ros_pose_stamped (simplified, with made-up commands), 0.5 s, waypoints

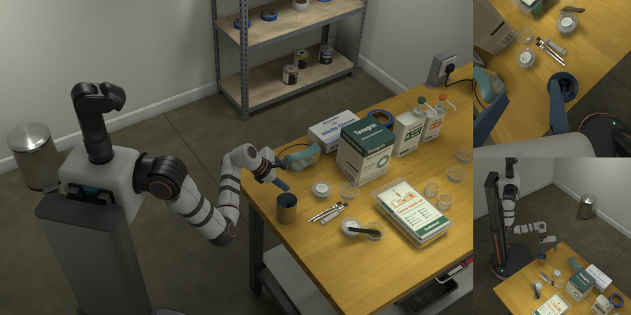R 378 -450 151, 17 -64 -75, -97 -25 -1, 88. Camera -770 -603 1458, 68 19 -71, 25 -97 -2
pose: {position: {x: 0.3784, y: -0.4497, z: 0.1508}, orientation: {x: 0.740, y: -0.572, z: 0.281, w: 0.213}}
gripper: {position: 0.0879}

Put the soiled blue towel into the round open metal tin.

pose: {position: {x: 0.4338, y: -0.4464, z: 0.1547}, orientation: {x: 0.704, y: -0.542, z: 0.363, w: 0.279}}
gripper: {position: 0.0849}
